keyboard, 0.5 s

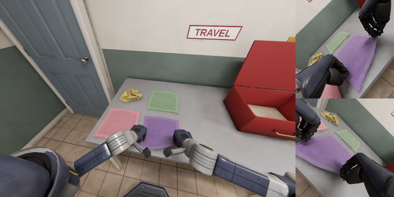R 154 542 231, 0 100 8, -3 -8 100, 0, tips 14 39 125, 22 53 126, 5 52 125, -12 47 122, -27 49 110. L -31 556 259, 4 100 7, -47 8 -88, 0, tips 13 -47 121, 21 -49 125, 3 -50 125, -13 -47 122, -27 -49 110. Base. Head 12 43. Camera 1406, 0 68 73, 100 0 0

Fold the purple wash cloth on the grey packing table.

R> d3 r7 w6 L> d3 r14 w13 thumb -4 18 12 index 2 -13 7 middle -1 -6 3 ring 0 -2 0 little 0 -2 0
